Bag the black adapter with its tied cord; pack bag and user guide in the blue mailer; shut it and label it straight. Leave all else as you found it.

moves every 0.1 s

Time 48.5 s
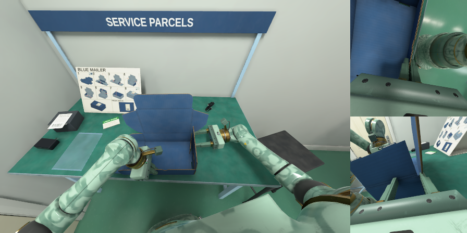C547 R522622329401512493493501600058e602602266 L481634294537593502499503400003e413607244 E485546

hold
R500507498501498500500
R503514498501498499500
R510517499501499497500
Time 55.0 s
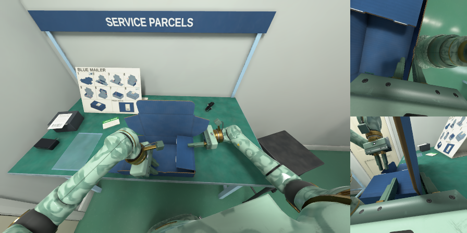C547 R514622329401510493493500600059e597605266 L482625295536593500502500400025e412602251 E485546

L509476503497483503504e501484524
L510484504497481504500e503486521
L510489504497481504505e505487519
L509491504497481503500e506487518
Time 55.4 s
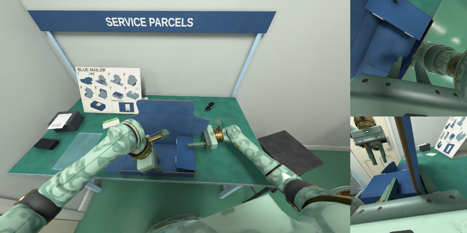C547 R514622329401510493493500600059e597605266 L486617296530595505527496404034e413595260 E485546

L509492503497481503504e506487518
L509492503496481503500e507486519
L510491503497481504505e508484519
L510491503497481504500e509483519
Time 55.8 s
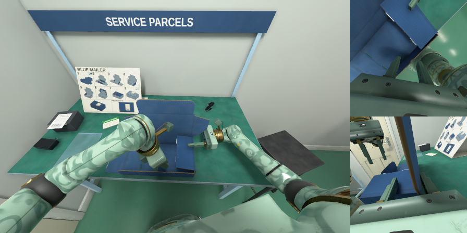C547 R514622329401510493493500600058e597605266 L490613297524597507553493415043e416589268 E485546

L510492503497481503504
L510493503497482503500
L512494504497482503504
L513495504497481503500
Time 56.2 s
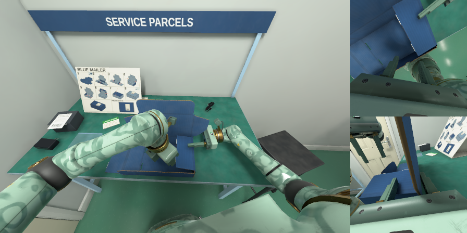C547 R514622329401510493493500600059e597605266 L495611299517598508574493433051e420581276 E485546

L515496503497481504503e518484515
L517498504497481504500
L519499504497481503503
L519501505497481503500
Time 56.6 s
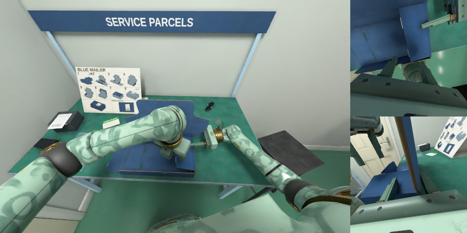C547 R514622329401510493493500600059e597605266 L502610301509599506590495457057e429574282 E485546

L520502505497482503503
L521501505497482503500e527490507
L521501504497481503504e527490506
L521502504497481503500e527490505
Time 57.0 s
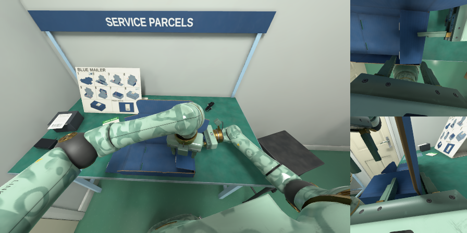C547 R514622329401510493493500600059e597605266 L510611302503600503598497480064e440569286 E485546

L518501503498484503500e523491503
L510500502
L502500500500498500500
hold
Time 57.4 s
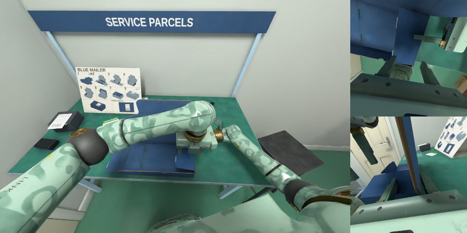C547 R514622329401510493493500600059e597605266 L516611304499600500600501498064e446567287 E485546

hold
hold
L504509499500501500504
L507519498500501500508
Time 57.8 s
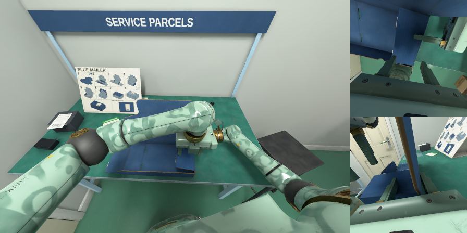C547 R514622329401510493493500600059e597605266 L517613304500600500600500497066e447568286 E485546

L506524498
L502523498
L499523499
L498524499500501500487
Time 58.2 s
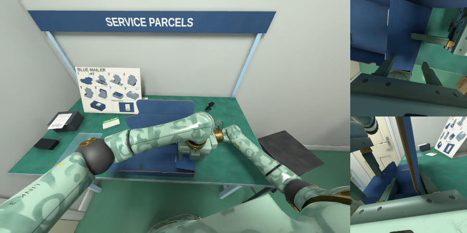C547 R514622329401510493493500600059e597605266 L518623303500600500600500497072e448575283 E485546

L498525499
R502500499500499500514 L499523499e501518490
R516495503500500499500 L500515499
R531490508
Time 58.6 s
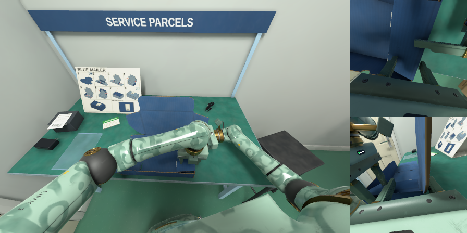C547 R515623328401510493493500600073e598604267 L518631303499600500600501496059e449581280 E485546

R543490508500500498500
R548491505500500498494e523483498
R547490498500501496500e527481491
R544489491500502492483e531477485
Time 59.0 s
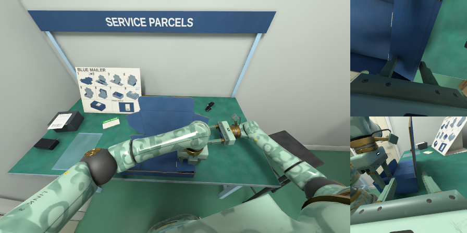C547 R533619331401514494494500600067e609597265 L518632303499600500600501496059e449581280 E485546

R536487484501503488500
R527485478501505486487
R522484474500505484500
R520485475500505485500 L500501500500500500487
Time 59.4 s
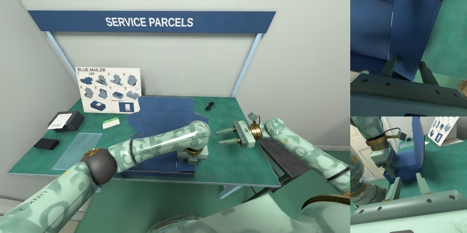C547 R549612322406535501501500600041e624583254 L518632303499600500600501496059e449581280 E485546

R513491484500503491500 L503508503
L506516507501500500489
L507519510505500499500
L505519512509500499500
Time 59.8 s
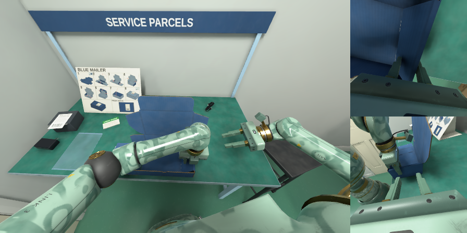C547 R552610318409542503504500600041e628577249 L520637305499600502600501496037e452583278 E485546

R500499500 L504515515513500499500
L503512517515500499495
L503508518516501499500
L502504517517501499494
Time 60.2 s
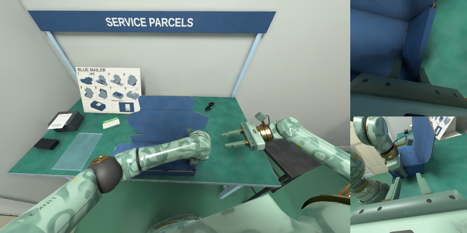C547 R552610318409542503503500600041e628577250 L521642312500598522600501496032e452586276 E485546

L502501517517500499495
L501501516516500499483
L503501511510500499500
L503501504504500500490
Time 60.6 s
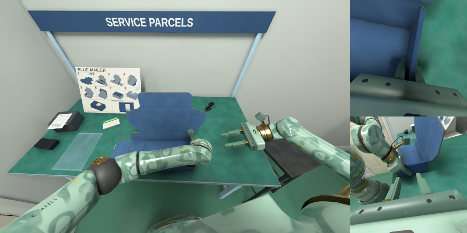C547 R552610319409542503503500600041e628577250 L522642318501591542600501497012e451586276 E485546

R499500500 L503502501501500500494
L503501500500500500494
L503499499500500499487
hold
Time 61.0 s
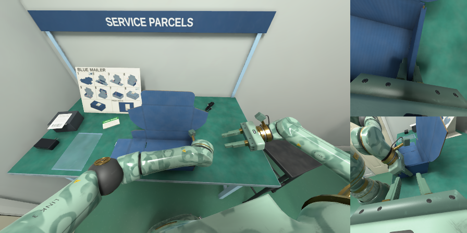C547 R552610318409542503503500600041e628577250 L523643318501591542600501497009e453586276 E485546

hold
L500502500500500501497
L500505500
L500508500
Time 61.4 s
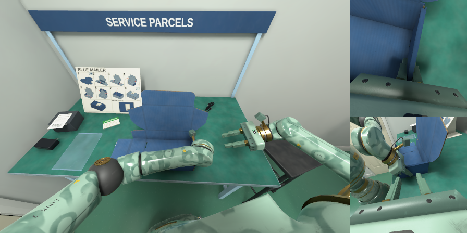C547 R552610318409542503503500600041e628577250 L524643319501590543600500497008e453586276 E485546

L499510500499500500507
L499513500
L499515500
hold
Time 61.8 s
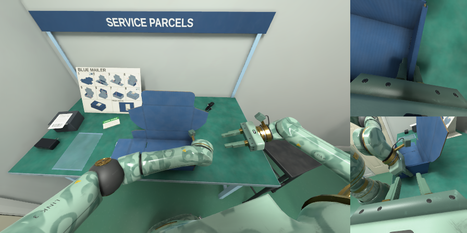C547 R552610319409542503503500600041e628577250 L524644319501591541600500497009e454587276 E485546

L499513501501501501507
hold
hold
hold
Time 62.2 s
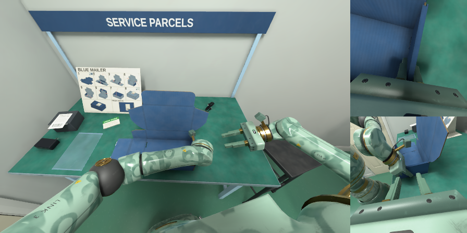C547 R552610319409542503503500600041e628577250 L524644319501591541600500497009e454587276 E485546

L499514501
L499516501
hold
hold
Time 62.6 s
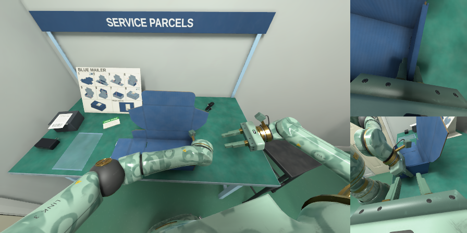C547 R552610319409542503503500600041e628577250 L524644319501591541600500497009e454587276 E485546

hold
hold
L499503501502500500514
L499490500501500500520
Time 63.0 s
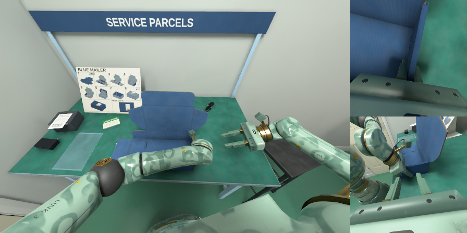C547 R552610318409542503503500600041e628577250 L524644318501592540600500497015e453587275 E485546

L499470493497500501500e496490508
L499454484493500501506e497484511
L500447480490500500500e499482512
R499500500501499499500 L498449480489500500492
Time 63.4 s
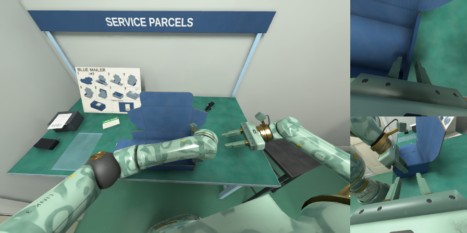C547 R552609318409542503503500600041e628577250 L523628313501595532600500497035e452582279 E485546

R495501499504494496500 L489463484492501498500
R490502497507489493500 L479479489495501495492
R487503497508486491500 L473488491497500494500
R487503497508486490500e499494523 L472490491497500494492
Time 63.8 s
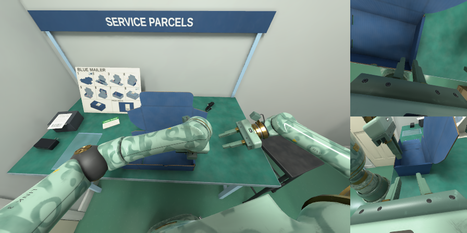C547 R549610318412548497492493599041e628575256 L517617308506597524600495496020e442579281 E485546

R489503497509486490500 L473490491497501494500
R489502498509486491500 L473490491497501493496
R489502498509486491500 L472491491497501493500e465507490
R489503498508486491500 L472493491496501493494e466508487
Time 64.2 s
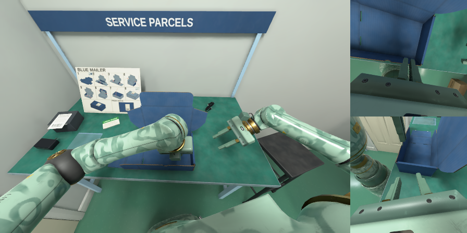C547 R544612317423562485468482593041e627573265 L504612304517596520598483495006e427581278 E485546

R489503498508486490500 L472494491496501493500e467508485
R489502498509486491500 L473495491497501493500
R489502498509486491500 L472498491497501493500
R489503498508486491500 L472500491497501493500
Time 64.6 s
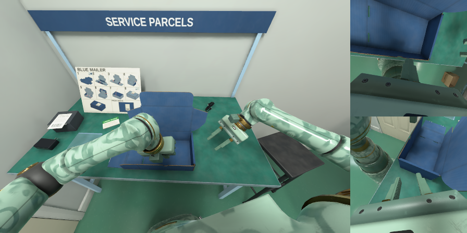C547 R539613316437574479447477581041e623574274 L493610301528595516596473494000e412584271 E485546

R489503499508486491500 L472501492497501493500
R489502499509486491503 L472502492497501492500e472510471
R489502499509486491500 L472502491497501492500e474510469
R490502499509486490500 L472503491497501493500e475507469
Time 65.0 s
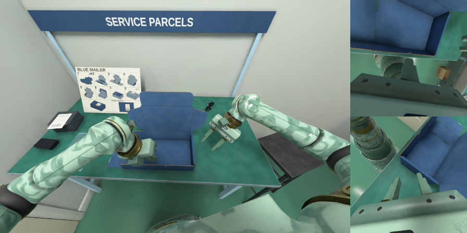C547 R534614315452585478428476565044e617578283 L480611297539591512592461494000e400588259 E485546

R490502500509486490500 L473503491497501493500e476503469
R489502500508486491500 L473503492497501492500e477502469
R489502500508486491500 L472502491497501492500e479500469
R490501500508486491500 L472502492496501492500e480499469
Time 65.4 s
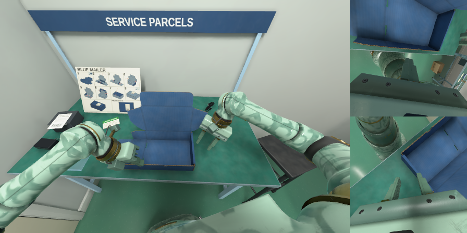C547 R531615316467592480415480548044e609580291 L470612295548587508588452495000e390589245 E485546

R490501500509486491500 L472503492497501493500
R490502500509486491500 L473505492497501493500
R489502500509486491500 L473507492497501493500
R489503501509486491500 L473508493497501493500
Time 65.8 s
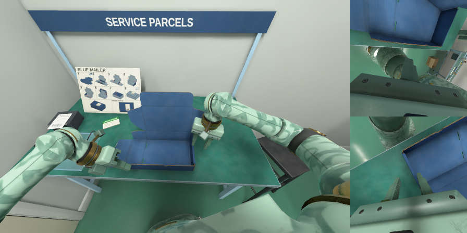C547 R526616316485598489404488525044e600580299 L457614291558581503581442496000e383588233 E485546

R489506501508486491500 L473509493498501494500
R490512501508487491493 L474510494498501494500e493498478
R493527501506490493500e481520497 L474511494498501494500e495499480
R495542500504493496494e486531483 L474511494497501494500e495497483
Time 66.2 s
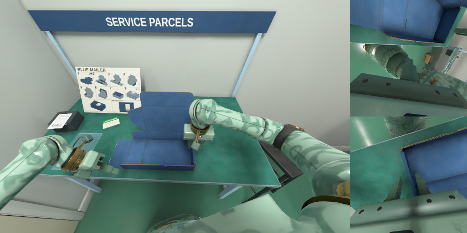C547 R522620317498600498400498507037e591584302 L447618289565576501576435496000e379586223 E485546

R498550499502496498500e491534474 L474511495497500495500e496496485
R500550499e494531472 L476511495498500495500
R501533499 L485507496
R501512499
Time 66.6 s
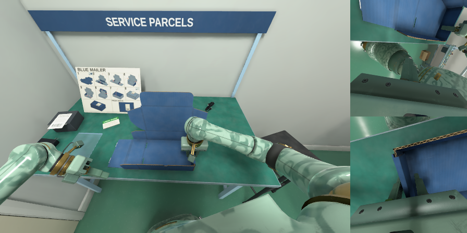C547 R521641317501600499400501502030e588596293 L436623287571571498571429498000e378585218 E485546

L500500500
R501500500501500500485
R500500500
R500500499500500500500
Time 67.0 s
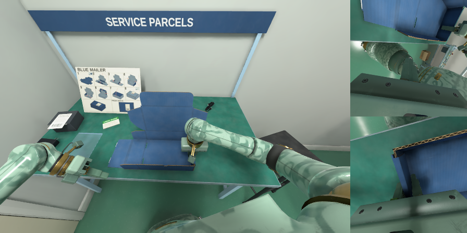C547 R521642317501600500400501502015e588596292 L435623287570571498571430498000e378585218 E485546

hold
R500500500500500500485
hold
hold
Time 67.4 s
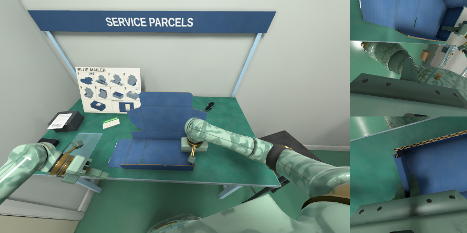C547 R521642317500600500400500502009e588596292 L435623287570571498571430498000e378585218 E485546

hold
R505499491500501500500
R508499484
R507499487
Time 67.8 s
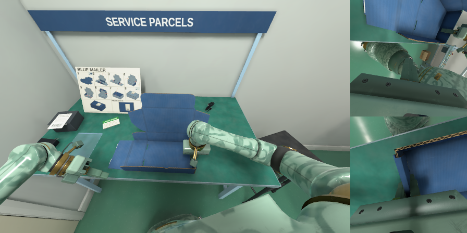C547 R523642313500600500400500503009e591596291 L435623287570571498571430498000e378585218 E485546

hold
R500500499
hold
L501501501
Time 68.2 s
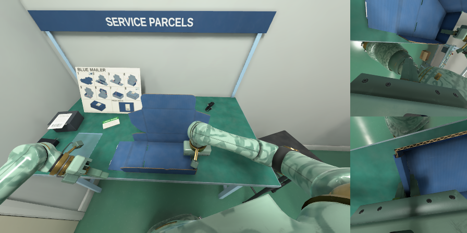C547 R523642312500600500400500503009e592596290 L435623287570571498571430498000e378585218 E485546

L507511507
L513521514
L519524516500501499500
L521522516
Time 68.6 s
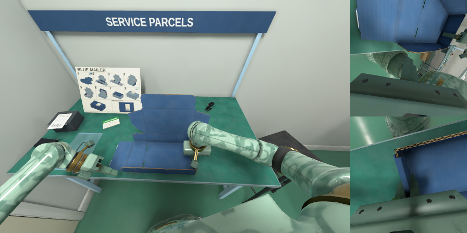C547 R523642312500600500400500503009e591596290 L440630291571570497570429498000e383591223 E485546

L522517517
L520512519
L516507525
L514504528
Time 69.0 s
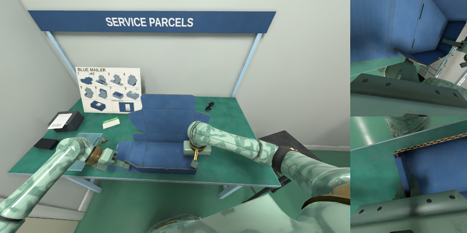C547 R523642312500600500400500503009e591596290 L449636302571570497570429497000e390596232 E485546

L518502528
L525501524
L530499519
L531499514501499501500e520507516
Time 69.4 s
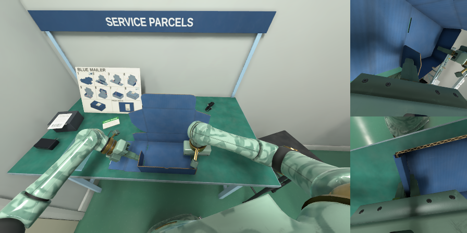C547 R523642312500600500400500504009e591596290 L460636311571570497570429497000e398598243 E485546

L531500502e517509506
L530500489
L527498477
L519494475
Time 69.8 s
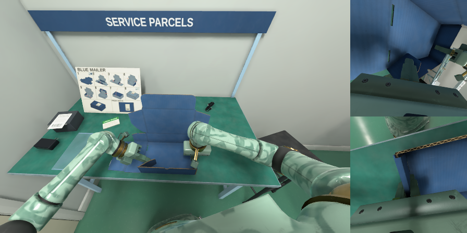C547 R523642312500600500400500503009e591596290 L472636306570571498571430498000e403601242 E485546

L502482493
L484471516
L470473530502497499500
L463482533505495497500e491490506
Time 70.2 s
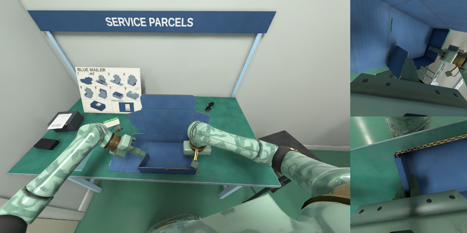C547 R523642312500600500400500503009e591596290 L464626312571570501570429498000e398597245 E485546

L459490531506493497500e493495501
L457494532507492497500e494496500
L459500535509490496500e499499500
L462507537510489496500
